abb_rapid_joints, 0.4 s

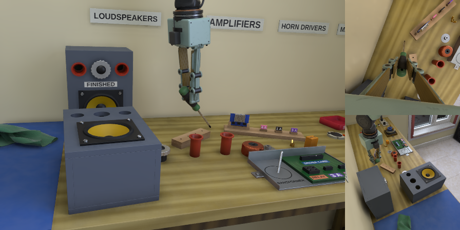R joints 42 53 78 -5 43 -144, 736 -661 134, 3 -12 -99, -96 -28 0, 31. Torso joints 157. Camera -162 -335 369, 91 -27 -31, -27 -96 5
MoveAbsJ [41.8,52.9,77.7,-5.4,43.5,-144.1], vmax, fine, tool0;
g_MoveTo 31.5;
Set_torso [157.1];

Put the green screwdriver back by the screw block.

MoveAbsJ [41.9,56.3,78.0,0.1,45.6,-148.1], vmax, fine, tool0;
g_MoveTo 29.1;
